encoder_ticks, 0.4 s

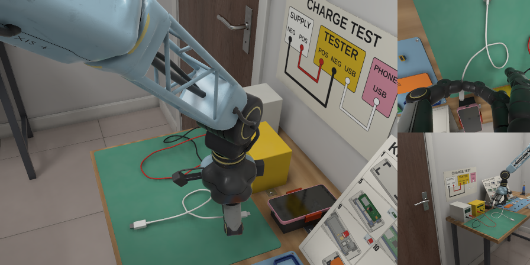R joints 51 56 51 114 -62 38 -44, 659 -91 73, 7 10 -99, 11 99 11, 0, tips 0 -14 158, 30 98 175, 0 5 161, -30 95 176. Torso joints 563. Camera 480 -601 692, 18 78 -60, 97 -22 0
2625,2682,2629,3349,1337,2485,1542,0,0,-14,158,30,98,175,0,5,161,-30,95,176,563

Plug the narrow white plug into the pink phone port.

2537,2706,2597,3303,1217,2568,1482,0,0,-6,154,30,94,176,0,-7,154,-30,94,176,563
